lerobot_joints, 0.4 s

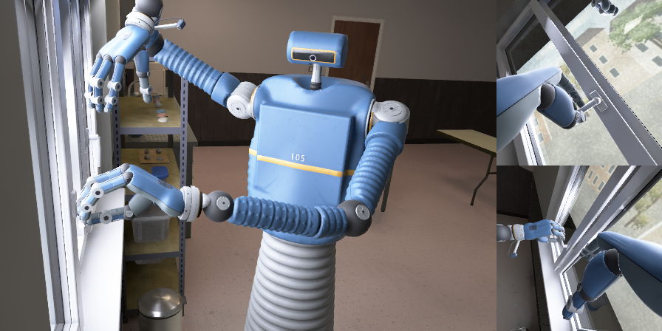R joints 156 64 56 109 -81 -79 41, 590 -417 1634, 0 0 -100, 100 0 0, 154, tips 26 -17 196, 37 167 199, 7 168 200, -22 168 194. L joints 58 1 125 67 9 4 -147, 893 -278 1426, 63 -64 -45, -27 37 -89, 10, tips 27 -55 198, 37 -92 199, 7 -91 198, -22 -87 193. Torso joints 584. Camera 1560 431 1881, -86 -39 -33, -43 90 7
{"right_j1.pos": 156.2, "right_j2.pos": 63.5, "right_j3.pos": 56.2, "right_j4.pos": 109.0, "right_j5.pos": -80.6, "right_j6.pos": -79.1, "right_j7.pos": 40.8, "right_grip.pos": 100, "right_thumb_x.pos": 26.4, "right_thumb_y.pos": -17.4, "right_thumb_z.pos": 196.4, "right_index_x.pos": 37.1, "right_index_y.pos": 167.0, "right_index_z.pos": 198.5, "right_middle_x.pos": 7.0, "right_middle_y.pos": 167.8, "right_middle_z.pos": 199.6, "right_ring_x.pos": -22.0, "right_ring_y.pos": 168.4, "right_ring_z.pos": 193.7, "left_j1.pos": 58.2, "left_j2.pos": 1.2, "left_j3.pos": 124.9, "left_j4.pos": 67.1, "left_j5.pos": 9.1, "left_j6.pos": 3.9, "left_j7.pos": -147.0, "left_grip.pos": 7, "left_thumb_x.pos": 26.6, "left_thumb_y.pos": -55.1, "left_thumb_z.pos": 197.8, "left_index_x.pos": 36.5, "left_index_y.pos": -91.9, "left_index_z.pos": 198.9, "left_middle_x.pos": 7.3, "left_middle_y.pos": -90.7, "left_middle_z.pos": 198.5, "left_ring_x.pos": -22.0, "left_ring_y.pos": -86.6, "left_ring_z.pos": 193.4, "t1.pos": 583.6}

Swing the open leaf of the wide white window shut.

{"right_j1.pos": 156.1, "right_j2.pos": 63.6, "right_j3.pos": 56.2, "right_j4.pos": 109.0, "right_j5.pos": -80.6, "right_j6.pos": -79.0, "right_j7.pos": 40.8, "right_grip.pos": 100, "right_thumb_x.pos": 26.3, "right_thumb_y.pos": -17.3, "right_thumb_z.pos": 196.4, "right_index_x.pos": 37.1, "right_index_y.pos": 167.0, "right_index_z.pos": 198.5, "right_middle_x.pos": 7.0, "right_middle_y.pos": 167.8, "right_middle_z.pos": 199.6, "right_ring_x.pos": -22.1, "right_ring_y.pos": 168.4, "right_ring_z.pos": 193.7, "left_j1.pos": 57.1, "left_j2.pos": -1.6, "left_j3.pos": 127.4, "left_j4.pos": 64.9, "left_j5.pos": 7.2, "left_j6.pos": 4.1, "left_j7.pos": -148.2, "left_grip.pos": 0, "left_thumb_x.pos": 28.8, "left_thumb_y.pos": -79.0, "left_thumb_z.pos": 189.8, "left_index_x.pos": 36.8, "left_index_y.pos": -81.5, "left_index_z.pos": 195.1, "left_middle_x.pos": 7.3, "left_middle_y.pos": -84.1, "left_middle_z.pos": 196.7, "left_ring_x.pos": -21.8, "left_ring_y.pos": -85.2, "left_ring_z.pos": 192.8, "t1.pos": 583.6}
